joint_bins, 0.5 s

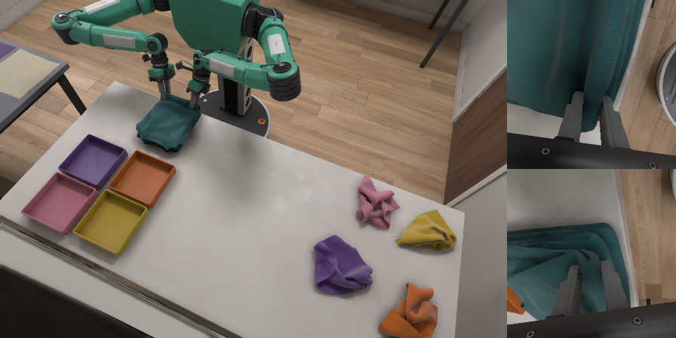R joints 84 38 -91 142 -122 84 18, 407 -70 69, 37 22 -90, -93 9 -36, 22. L joints 105 31 -110 141 63 -72 28, 403 62 71, 38 -17 -91, -93 -7 -37, 18. Torso joints 510. Base. Camera 1118 612 1049, -47 -17 -86, -40 91 4

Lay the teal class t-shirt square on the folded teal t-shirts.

130 130 135 122 155 123 118 69 130 133 133 124 155 137 111 70 128 128 128 128
